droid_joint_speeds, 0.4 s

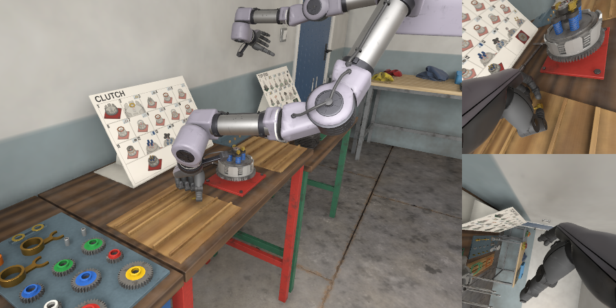R joints 71 -4 17 104 97 -152, 642 -365 338, -59 -67 -45, 68 -71 16, 96, tips 15 -12 123, 26 105 124, 5 106 125, -16 106 122, -40 102 103. L joints 9 31 69 61 -66 -58, 443 439 11, -11 -2 -99, -76 65 7, 9, tips 15 -30 108, 22 -63 109, 5 -44 74, -11 -40 66, -27 -38 59. Torso joints 599. Base. Camera -51 1052 492, 49 -77 -40, -84 -54 2

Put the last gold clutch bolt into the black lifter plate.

[0.01, 0.00, -0.01, 0.00, 0.00, 0.01, 0.00, 0.000, 0.000, 0.000, 0.000, 0.000, 0.000, 0.000, 0.000, 0.000, 0.000, 0.000, 0.000, 0.000, 0.000, 0.000, -0.47, 0.04, 0.49, -0.04, 0.72, -0.21, 0.91, 0.000, 0.000, 0.000, 0.000, 0.000, 0.000, 0.000, 0.000, 0.000, 0.000, 0.000, 0.000, 0.000, 0.000, 0.000, 0.000, 0.000, 0.000, 0.000]
